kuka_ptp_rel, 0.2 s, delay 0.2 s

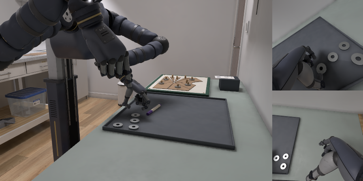R joints 10 68 19 100 84 -101 35, 426 -457 254, -26 48 -84, 88 -23 -41, 72, tips 15 -12 123, 15 106 124, 6 44 75, -10 40 66, -21 39 60. L joints 69 -1 -109 109 26 -90 122, 365 -129 37, 0 -17 -99, -100 0 0, 31, tips 16 -15 108, 16 -79 108, 7 -44 74, -10 -40 66, -21 -39 60. Torso joints 714. Base. Camera 687 -977 363, -34 90 -26, 94 35 0

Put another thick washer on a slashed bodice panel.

R: PTP_REL {A1 0.07, A2 0.02, A3 -0.09, A4 -0.01, A5 0.01, A6 0.02, A7 0.03}
L: PTP_REL {A1 -0.10, A2 -0.04, A3 -0.09, A4 -0.06, A5 -0.10, A6 0.03, A7 0.07}
L: GRIP(31.4)
